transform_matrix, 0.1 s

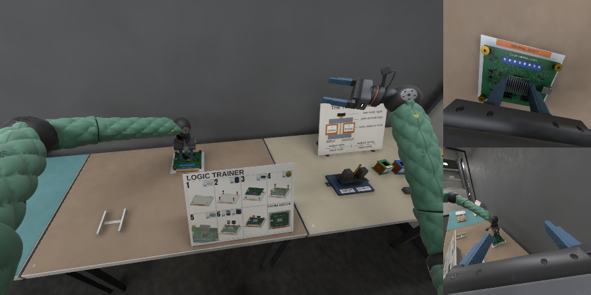R 793 -370 477, 46 89 -7, 87 -43 23, 110. L 841 222 54, 0 0 -100, -12 99 0, 43. Base. Camera 148 1 766, 74 3 -68, 4 -100 0
right matrix: -0.175 0.870 0.460 0.793 0.168 -0.434 0.885 -0.370 0.970 0.232 -0.070 0.477; gripper: 0.110
left matrix: -0.993 -0.115 -0.001 0.841 -0.115 0.993 0.000 0.222 0.001 0.000 -1.000 0.054; gripper: 0.043
base: 0.000 0.000 0.000

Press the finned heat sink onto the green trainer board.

right matrix: -0.176 0.870 0.460 0.793 0.169 -0.434 0.885 -0.370 0.970 0.234 -0.070 0.477
left matrix: -0.993 -0.116 -0.001 0.841 -0.116 0.993 0.000 0.222 0.001 0.000 -1.000 0.051; gripper: 0.033
